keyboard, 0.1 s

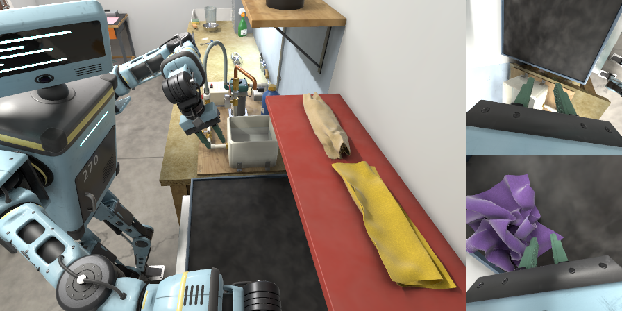R 52 727 172, -1 100 0, 31 0 95, 26. L -55 533 658, 42 91 3, -91 42 -5, 40. Base. Camera 746, 0 67 74, 100 0 0

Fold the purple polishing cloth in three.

R> a1 f1
